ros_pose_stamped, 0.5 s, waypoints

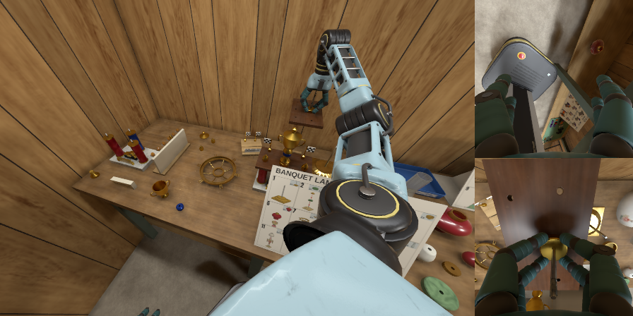R 363 -689 1059, 0 -1 -100, -87 -49 0, 14, tips 19 -15 130, 19 16 130, -19 15 130, -19 -15 130. L 240 171 709, 11 -37 -92, 67 -65 34, 112, tips 19 66 131, 19 -66 131, -19 -66 131, -19 66 131. Base. Head -42 45. Camera 112 -57 1374, 53 -47 -71, -67 -74 0
right_pose: {position: {x: 0.3627, y: -0.6888, z: 1.0587}, orientation: {x: 0.864, y: -0.503, z: 0.002, w: 0.003}}
right_gripper: {position: 0.0145}
right_thumb: {thumb_x: 0.0191, thumb_y: -0.0151, thumb_z: 0.1295}
right_index: {index_x: 0.0186, index_y: 0.0155, index_z: 0.1299}
right_middle: {middle_x: -0.0186, middle_y: 0.0149, middle_z: 0.1302}
right_ring: {ring_x: -0.0186, ring_y: -0.0151, ring_z: 0.1301}
left_pose: {position: {x: 0.2396, y: 0.1711, z: 0.7094}, orientation: {x: 0.909, y: 0.366, z: -0.020, w: 0.198}}
left_gripper: {position: 0.1117}
left_thumb: {thumb_x: 0.0186, thumb_y: 0.0661, thumb_z: 0.1311}
left_index: {index_x: 0.0186, index_y: -0.0661, index_z: 0.1310}
left_middle: {middle_x: -0.0186, middle_y: -0.0661, middle_z: 0.1310}
left_ring: {ring_x: -0.0186, ring_y: 0.0661, ring_z: 0.1310}
base: {forward: 0.0000, left: 0.0000, turn_left: 0.000}
head: {pan: -0.731, tilt: 0.784}

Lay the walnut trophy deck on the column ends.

right_pose: {position: {x: 0.3593, y: -0.6894, z: 1.0599}, orientation: {x: 0.865, y: -0.502, z: 0.001, w: -0.001}}
right_gripper: {position: 0.0006}
right_thumb: {thumb_x: 0.0181, thumb_y: 0.0015, thumb_z: 0.1218}
right_index: {index_x: 0.0196, index_y: -0.0120, index_z: 0.1151}
right_middle: {middle_x: -0.0176, middle_y: -0.0127, middle_z: 0.1153}
right_ring: {ring_x: -0.0176, ring_y: 0.0126, ring_z: 0.1152}
left_pose: {position: {x: 0.2374, y: 0.1705, z: 0.7103}, orientation: {x: 0.909, y: 0.366, z: -0.020, w: 0.198}}
base: {forward: 0.0134, left: 0.0083, turn_left: 0.024}
